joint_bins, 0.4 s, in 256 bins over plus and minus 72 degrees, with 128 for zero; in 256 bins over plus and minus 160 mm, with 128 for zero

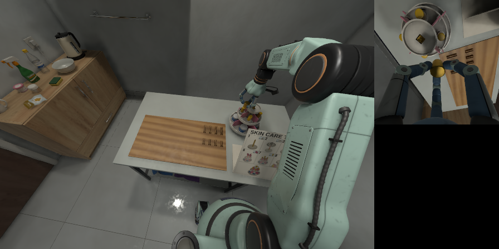R joints 5 38 77 0 61 -136, 588 -54 1029, -1 0 -100, -66 75 0, 25, tips 0 -19 146, 19 12 146, -18 10 146. Torso joints 319. Base. Camera 38 220 1559, 55 8 -83, 14 -99 0

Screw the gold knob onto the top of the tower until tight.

137 136 114 129 134 117 19 128 128 128 128 128 128 128 130 128 128 128 128 128
